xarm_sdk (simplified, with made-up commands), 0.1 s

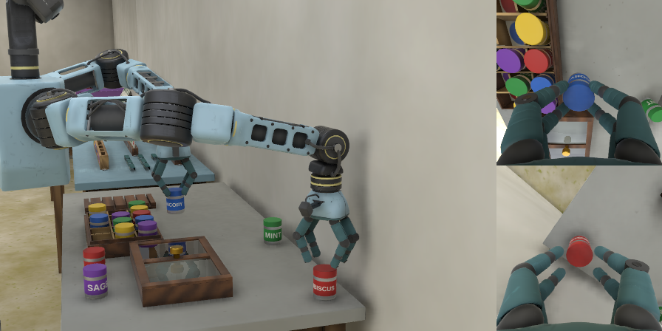R 502 -537 85, 0 0 -100, -47 88 0, 42, tips 19 -29 131, 19 29 131, -19 29 131, -19 -29 131. L 390 -31 131, 1 -1 -100, 98 -22 1, 26, tips 19 21 130, 19 -22 131, -19 -22 130, -19 20 130. Base. Camera -191 -1530 502, 46 87 -19, 88 -47 -1
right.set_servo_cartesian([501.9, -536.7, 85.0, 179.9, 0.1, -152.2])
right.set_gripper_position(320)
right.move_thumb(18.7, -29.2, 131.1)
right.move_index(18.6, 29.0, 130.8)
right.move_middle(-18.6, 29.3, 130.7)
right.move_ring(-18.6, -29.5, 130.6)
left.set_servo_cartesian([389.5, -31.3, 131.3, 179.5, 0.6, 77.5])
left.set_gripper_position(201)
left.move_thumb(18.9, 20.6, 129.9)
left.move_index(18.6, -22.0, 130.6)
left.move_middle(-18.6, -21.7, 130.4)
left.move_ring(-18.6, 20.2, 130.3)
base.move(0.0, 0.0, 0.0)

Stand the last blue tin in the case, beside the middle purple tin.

right.set_servo_cartesian([502.0, -536.5, 85.2, 180.0, 0.1, -152.2])
right.set_gripper_position(321)
right.move_thumb(18.2, -29.5, 131.1)
right.move_index(18.6, 29.8, 130.7)
right.move_middle(-18.6, 29.6, 130.8)
right.move_ring(-18.6, -29.2, 130.6)
left.set_servo_cartesian([347.8, 14.3, 150.0, 180.1, 0.2, 77.5])
left.set_gripper_position(82)
left.move_thumb(18.8, 10.8, 127.0)
left.move_index(18.6, -4.0, 124.6)
left.move_middle(-18.6, -4.7, 124.4)
left.move_ring(-18.6, 2.2, 124.3)
